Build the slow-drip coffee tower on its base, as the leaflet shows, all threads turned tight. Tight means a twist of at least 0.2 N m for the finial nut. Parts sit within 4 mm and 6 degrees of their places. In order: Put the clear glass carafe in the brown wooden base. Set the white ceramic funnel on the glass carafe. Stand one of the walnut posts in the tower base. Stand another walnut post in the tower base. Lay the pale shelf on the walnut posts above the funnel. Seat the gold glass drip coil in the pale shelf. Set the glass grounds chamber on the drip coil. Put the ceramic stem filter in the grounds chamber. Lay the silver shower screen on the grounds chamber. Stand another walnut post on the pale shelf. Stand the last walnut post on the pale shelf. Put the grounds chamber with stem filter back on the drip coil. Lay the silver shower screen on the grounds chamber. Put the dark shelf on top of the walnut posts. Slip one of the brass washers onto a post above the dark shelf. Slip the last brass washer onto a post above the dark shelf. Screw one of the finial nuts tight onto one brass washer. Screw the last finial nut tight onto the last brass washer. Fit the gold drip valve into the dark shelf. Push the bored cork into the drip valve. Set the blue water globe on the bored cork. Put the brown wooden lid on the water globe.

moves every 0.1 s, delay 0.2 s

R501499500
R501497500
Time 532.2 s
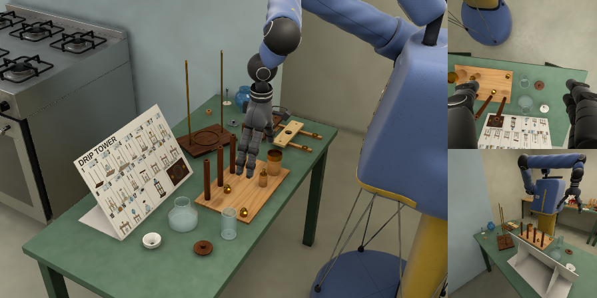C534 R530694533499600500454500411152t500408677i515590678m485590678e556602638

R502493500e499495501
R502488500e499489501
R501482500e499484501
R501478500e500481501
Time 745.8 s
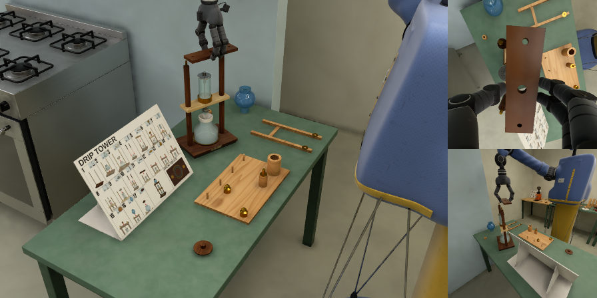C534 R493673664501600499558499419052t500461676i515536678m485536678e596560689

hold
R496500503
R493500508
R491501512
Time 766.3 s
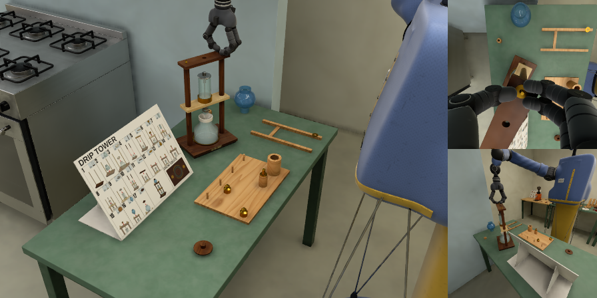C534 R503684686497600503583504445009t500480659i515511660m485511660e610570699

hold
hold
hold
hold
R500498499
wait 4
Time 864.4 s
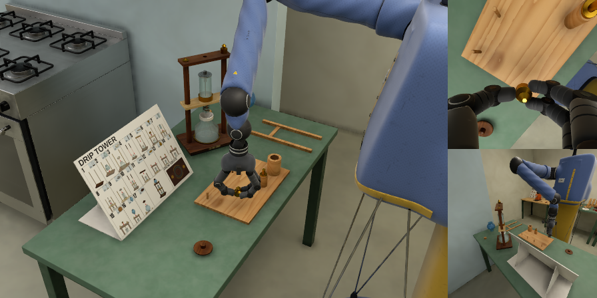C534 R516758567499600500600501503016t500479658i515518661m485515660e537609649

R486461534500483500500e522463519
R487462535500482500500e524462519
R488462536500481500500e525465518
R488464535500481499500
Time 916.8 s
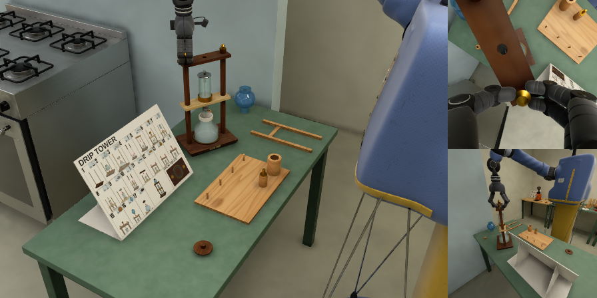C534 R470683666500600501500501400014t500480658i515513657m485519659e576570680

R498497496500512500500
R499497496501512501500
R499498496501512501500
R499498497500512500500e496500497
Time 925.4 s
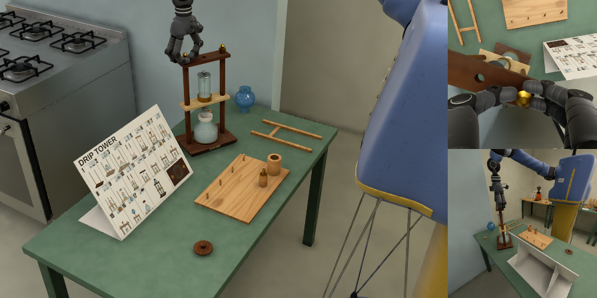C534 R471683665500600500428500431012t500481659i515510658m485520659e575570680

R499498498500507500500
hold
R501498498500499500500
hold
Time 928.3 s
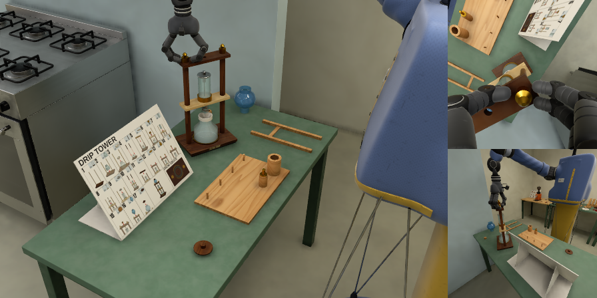C534 R470683665500600500400500508041t500467659i515529660m485531661e575571680

Rm500510504
Rt500501500m500510504
Rm500510504
R500500498m500511504
R500494498m500511504
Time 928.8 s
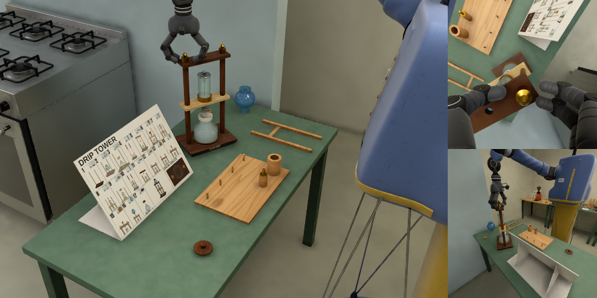C534 R470683665499600500400499508051t500462662i515536663m485534663e576571680

R500487498m500510504
R501479498m500503501e499488493
R501475498m500494496e500479489
R501477498m500492495e499480489
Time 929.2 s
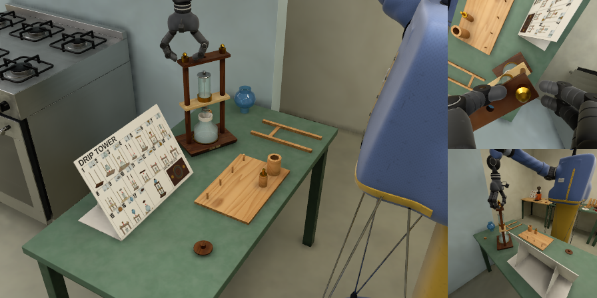C534 R470680665500600500400500508056t500462661i515536663m485544667e576570680

R501483498e498488492
Rm500497499
R500497499
hold
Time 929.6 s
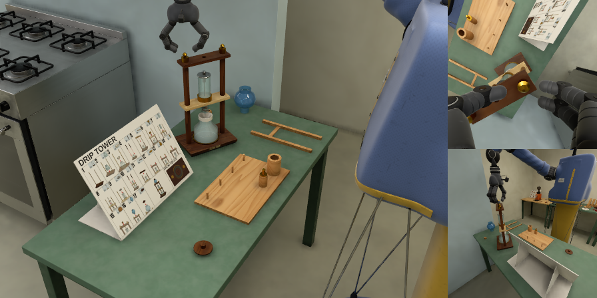C534 R470672664500600500400500508052t500462661i515536663m485538663e577561676

hold
Rt500499502i500501502m500501501
Rt500490509i500507506m500510508
Rt500471517i500530516m500529516
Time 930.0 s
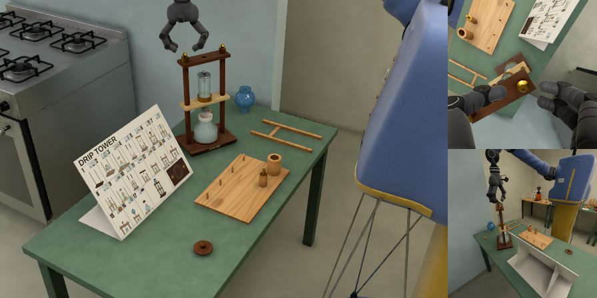C534 R470672665500600500400500508052t500462661i515536663m485537663e577561676

Rt500457514i500545514m500545514
Rt500461507i500543508m500541507
Rt500473499
Rt500487498i500511499m500510498
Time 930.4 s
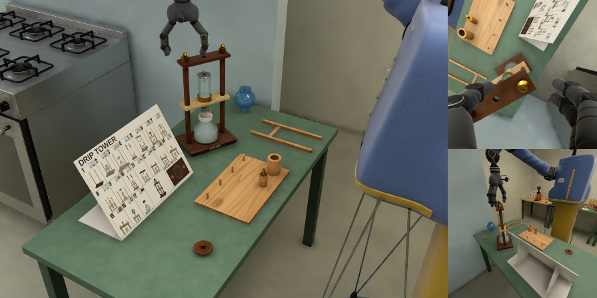C534 R470672665500600500400500508123t500428679i515572679m485573680e577561676

Rm500503499
Rt500497500
R502497495t500510500i500493500m500494500
R507494487t500512500i500488500m500488500
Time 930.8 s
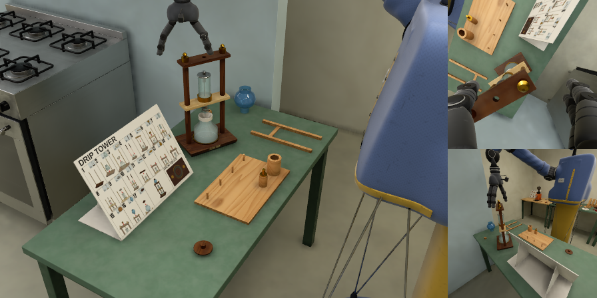C534 R470672665500600500400500508152t500408677i515590678m485590678e577561676

R514494476m500488500
R522501465t500508499i500490499m500489499
R527512461t500507500i500489500m500489500e508504509
R530523462t500507500i500489500m500489500e507510511
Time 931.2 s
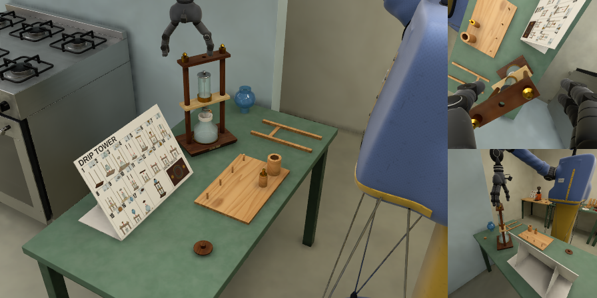C534 R474670658500600500400500508136t500420677i515579678m485578678e579560677

R532531466t500506500i500488500m500488500e507515513
R532536470t500506500i500489500m500488500e506520514
R532536472t500507500i500489500m500488500e505520513
R533537473499497500500t500508500i500488500m500488500e504520512
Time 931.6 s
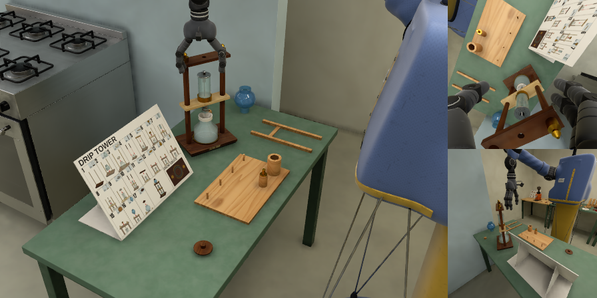C534 R485680644500600500400500508117t500427677i515567678m485566678e583562682

R534536473499494500500t500509500i500488500m500488500
R534535473499490500500t500509500i500488500m500488500
R535535473500486499500t500509500i500488500m500488500
R535534473500484499500t500509500i500488500m500488500e497517505
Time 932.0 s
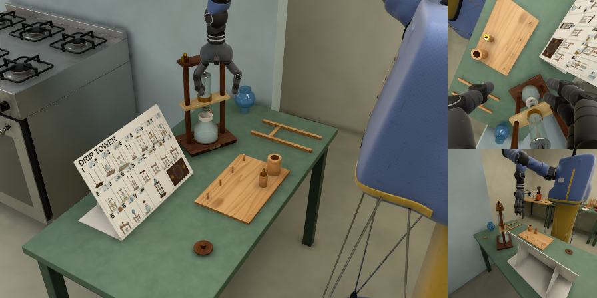C534 R501698632499600500400499502091t500438677i515551678m485550678e585570687

R535534471500483500500t500509500i500488500m500488500e496514503
R535533471500482500500t500510500i500490500m500495500e495516503
R536533470499481500500t500511500i500495500m500495500e492519501
R536533471499481499500t500512500i500496500m500497500
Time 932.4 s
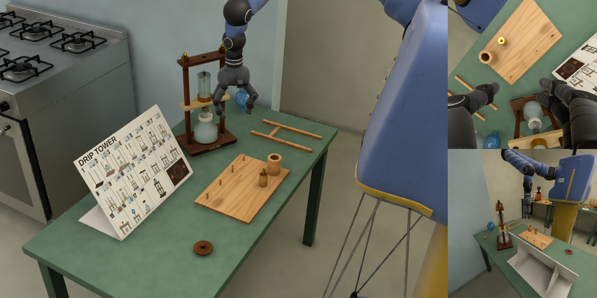C534 R516713621500600500402500478066t500448677i515538678m485536678e583576688

R535533471500481500500t500512500
R533534470500481500500t500504499i500495499m500496499
R532535471500483500500t500502500i500499500m500499500e482527494
R528538474499485500500t500503500e482529493
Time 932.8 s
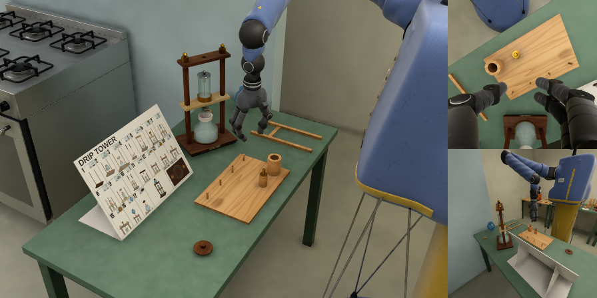C534 R531728609500600500412500452048t500462677i515533678m485533678e578584687

R523538479499487500500t500504500
R514533486500490500500i500501500
R507523493500494500500e497531502
R502511497e504522506
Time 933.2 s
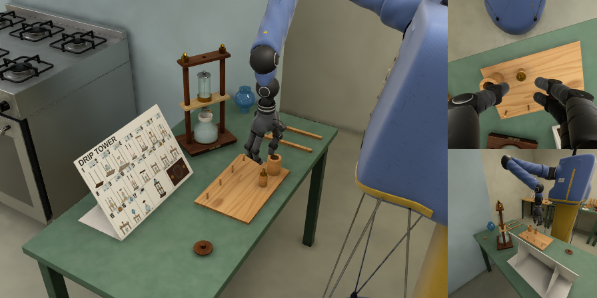C534 R542744599500600500425500434044t500465677i515532678m485532678e570596684

R501502499
hold
hold
R501503500t500505500i500495500m500495500
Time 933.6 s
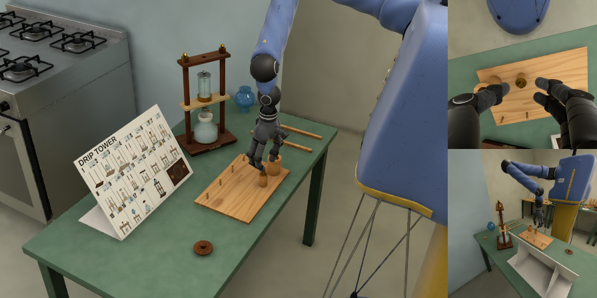C534 R543749598500600500427500432044t500466677i515532678m485532678e568604684

R501508501
R501513502t500505500i500495500m500495500
R501515501t500505500i500495500m500495500
R501516500t500501500i500499500m500499500
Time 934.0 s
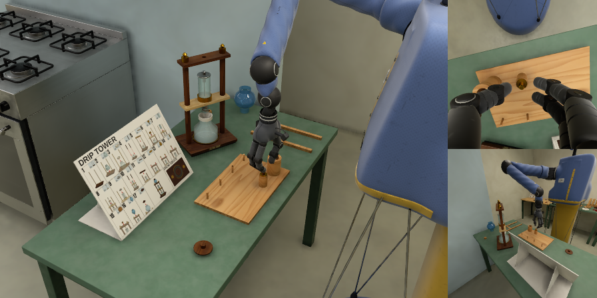C534 R543751599500600500427500432036t500470677i515528678m485528678e569606685

R500514499t500504499i500497499m500497499e502520503
R500509498t500503500i500497500m500497500e506521506
R501506498t500504499i500497499m500497499e508520508
R501503499t500507498i500494499m500494499e506513506
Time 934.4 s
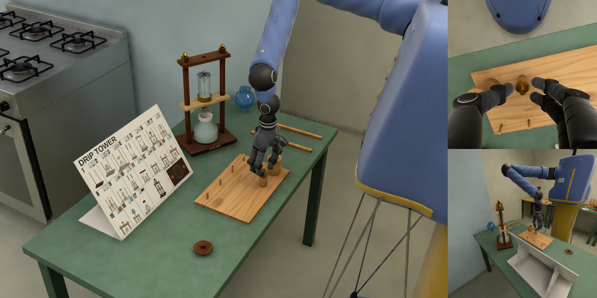C534 R543758599500600500427500432029t500474676i515525678m485525678e569613685

Rt500501500i500499500m500499500
Rt500504499i500497499m500497499
Rt500497501i500502501m500502501
Rt500497501
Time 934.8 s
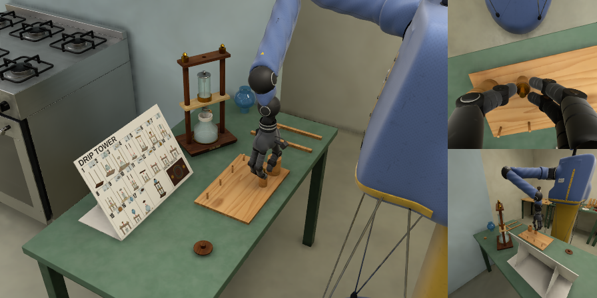C534 R543759599500600500427500432020t500478675i515521677m485521677e570618687

hold
hold
hold
R500499499
hold
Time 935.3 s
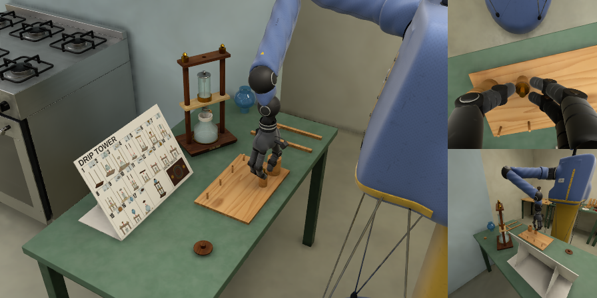C534 R543759599500600500427500432025t500476676i515523678m485522678e570618687

hold
Rt500505501m500496501
Rt500508499m500492497
Rt500509498m500491497
Rt500510497m500491497
R500499499t500509498m500493498
Rt500508498m500493498
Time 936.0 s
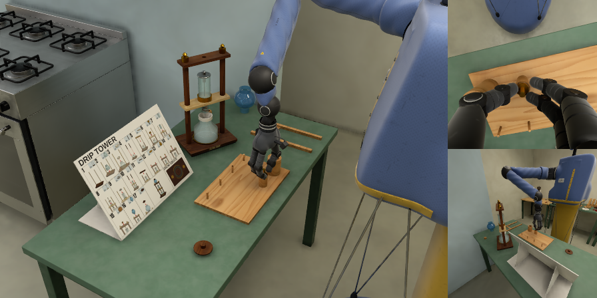C534 R543759599500600500427500432015t500482676i515523678m485516676e570618687

Rt500507499m500492497
Rt500507499
Rt500507499
Rt500509497
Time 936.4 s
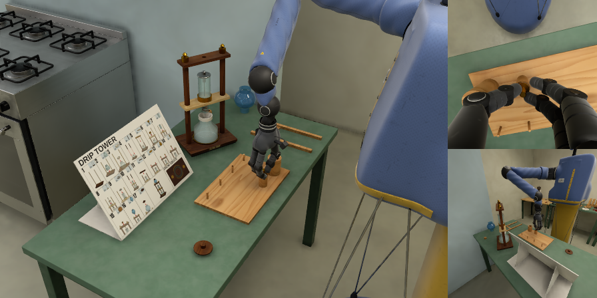C534 R543759599500600500427500432008t500488675i515523678m485514676e570618687

Rt500508497
hold
R500498499
R500489499
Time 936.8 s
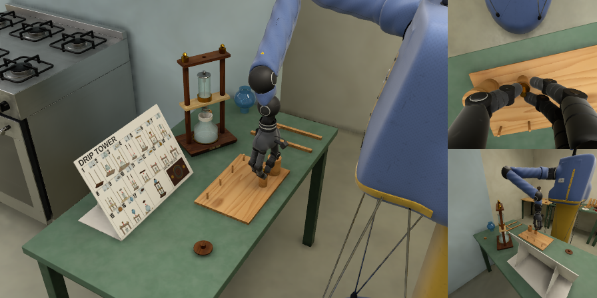C534 R543759599500600500427500432007t500489676i515523678m485514676e570618687

R500477499
R500466499
R500462499e507472503
R496460504e510469504
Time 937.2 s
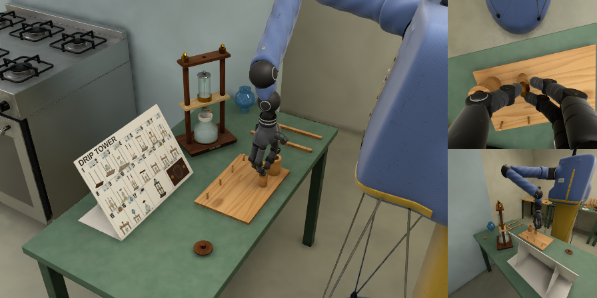C534 R543753599500600500427500432007t500489676i515523678m485514676e571615687

R490459511e516468508
R484459520e521468509
R479459526500499500500
R477460529
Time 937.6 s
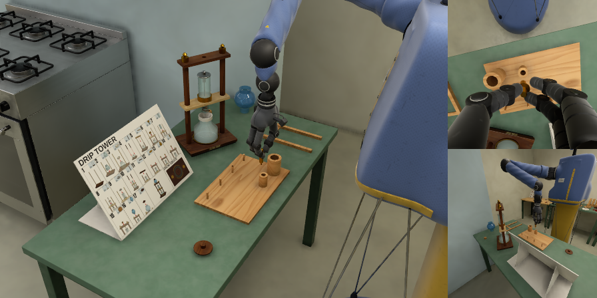C534 R540736603500600500427499432007t500489676i515523678m485514676e575601689

R477459530500499499500
R478459528501496499500e520471505
R478458527501493500500
R478456527501491500500
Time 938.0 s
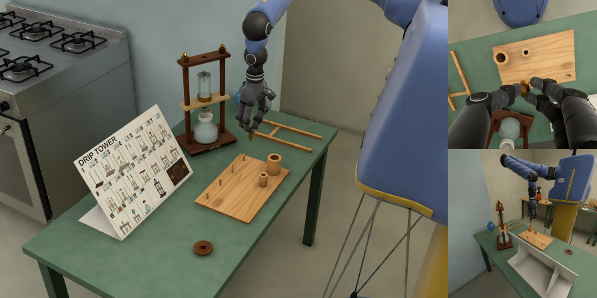C534 R530719616500600499428499430007t500489676i515523678m485514676e586589694

R479457528500490500500
R479456528500488500500e517475500
R479457529501488500500e514475498
R478458529501488500500e511477496
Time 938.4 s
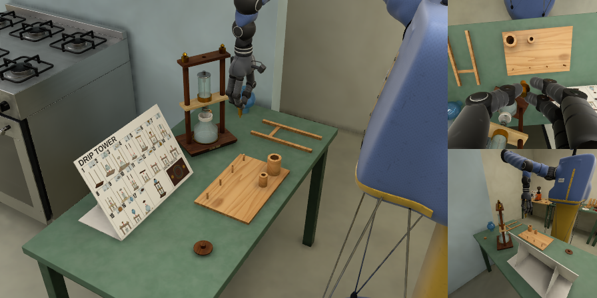C534 R521701628500600499439499421007t500489676i515523678m485514676e595577695

R478459529501487500500
R477459530501487500500
R477461531501487500500
R475464533501487500500e500483492
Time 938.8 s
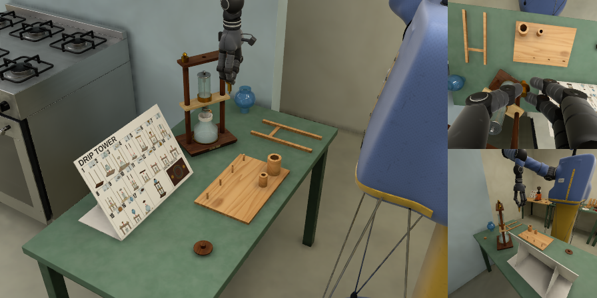C534 R511684641500600500455500410007t500489676i515523678m485514676e600567694

R474466534501488500500e497480489
R473469535501489500500e493473483
R472471537501489500500e490474481
R471477538501490500500e486485484
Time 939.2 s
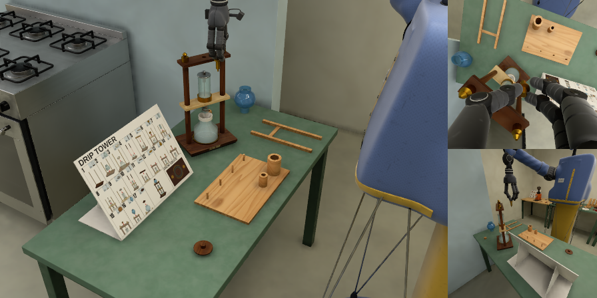C534 R500669656500600500473500404007t500489676i515523678m485514676e601559690

R473485537501491501500e483497489
R479497529501493501500e484504493
R487506518501496501500e487507497
R495506508
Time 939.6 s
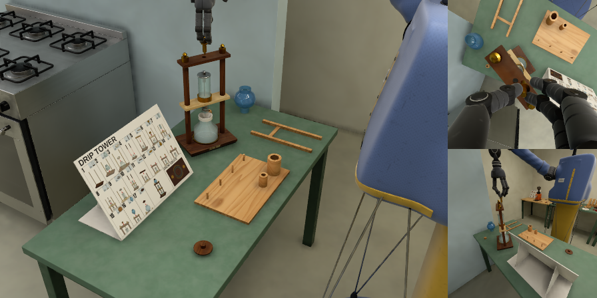C534 R488661673500600499487499401007t500489676i515523678m485514676e596551683

R499501500
hold
hold
hold
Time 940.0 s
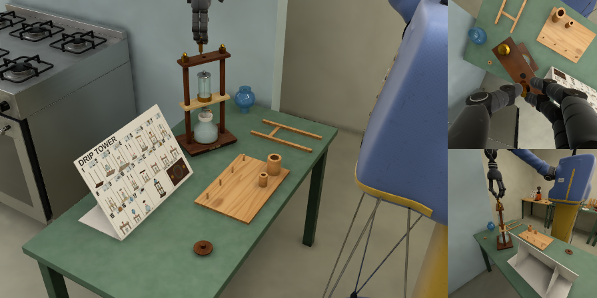C534 R486664676500600500489500401007t500489676i515523678m485514676e593552683

R500499499
R501500499
R503501499
R504502499
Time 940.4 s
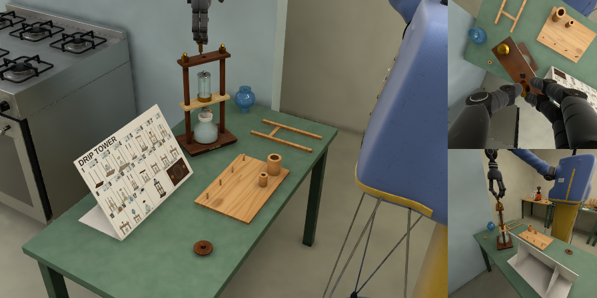C534 R486664676499600500489500401007t500489676i515523678m485514676e593552683

R505502499
R505503499
R504503499
R504503499499500501500
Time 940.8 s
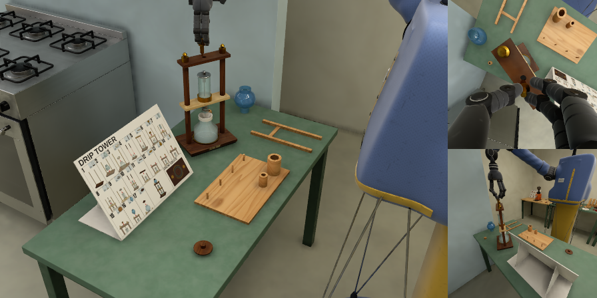C534 R487665676499600500489500401007t500489676i515523678m485514676e594553684

R503503498
R503503498
R502504498
R501504498
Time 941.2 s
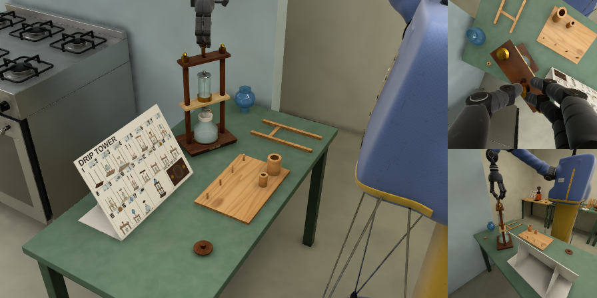C534 R488668676499600499489499401007t500489676i515523678m485514676e596554686

R500504499
R500503499
R501504498
R501504498
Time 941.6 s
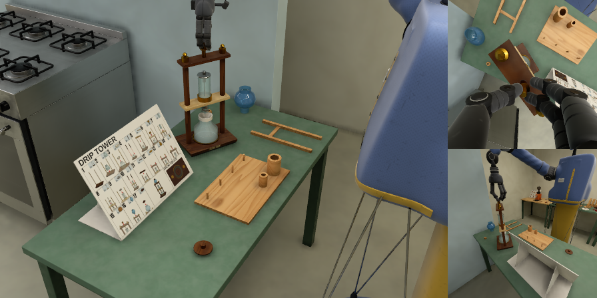C534 R488670677499600499489499401007t500489676i515523678m485514676e596556686

R501504498
R501504498
R501504498
R501504499
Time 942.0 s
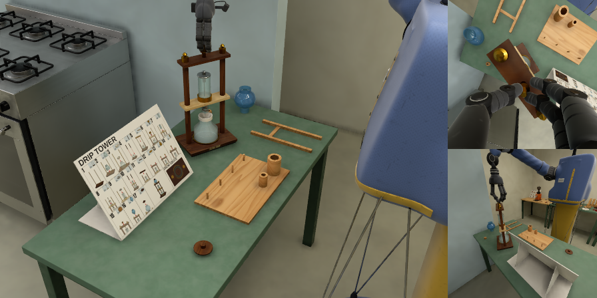C534 R489672676499600499489499401007t500489676i515523678m485514676e596557687

R500504499
R500504499
R501503498
R501503498
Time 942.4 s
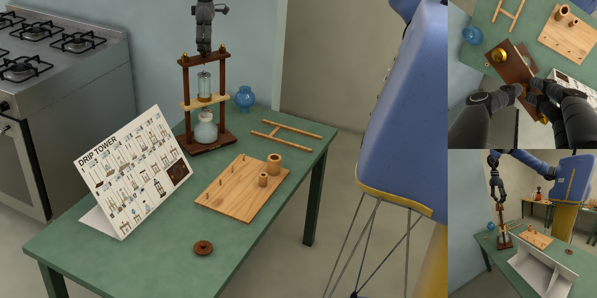C534 R488675677499600499489499401007t500489676i515523678m485514676e595559687

R501504498
R501504499
R501504499
R501498498
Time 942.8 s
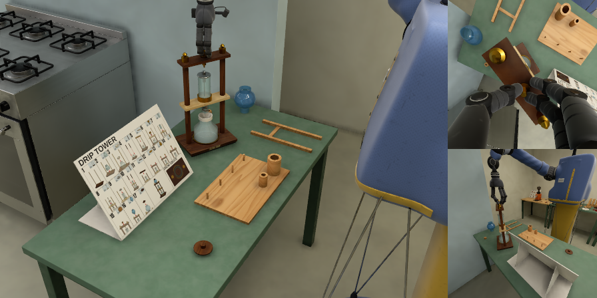C534 R489677676499600499489499401007t500489676i515523678m485514676e595560688

hold
hold
hold
hold
